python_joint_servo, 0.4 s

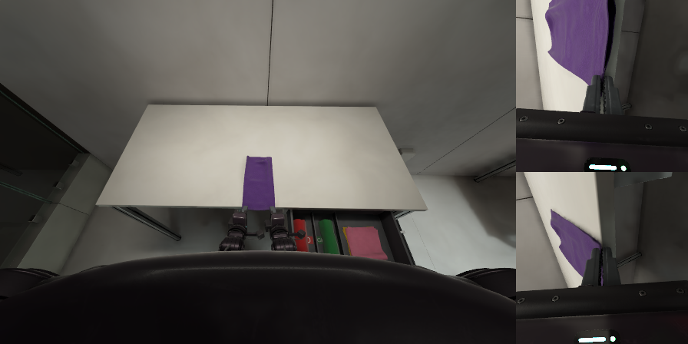R joints -30 1 -27 91 21 -3 -89, 392 -63 889, 84 11 -52, -53 1 -85, 3. L joints -30 -1 -24 91 16 -3 -92, 394 56 888, 84 -14 -53, -53 1 -85, 4. Torso joints 945. Base. Head 0 58. Camera 120 0 1641, 53 0 -85, 0 -100 0
right.servo_j([-0.519, 0.014, -0.465, 1.589, 0.359, -0.051, -1.553])
right.gripper.move(0.003)
left.servo_j([-0.528, -0.019, -0.415, 1.592, 0.274, -0.059, -1.601])
left.gripper.move(0.004)
torso.move(0.945)
base.move(0.000, 0.000, 0.000)
head.move(0.000, 1.013)

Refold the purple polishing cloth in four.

right.servo_j([-0.519, 0.015, -0.465, 1.589, 0.358, -0.051, -1.551])
left.servo_j([-0.528, -0.018, -0.416, 1.588, 0.274, -0.052, -1.600])
left.gripper.move(0.001)
head.move(0.000, 1.012)
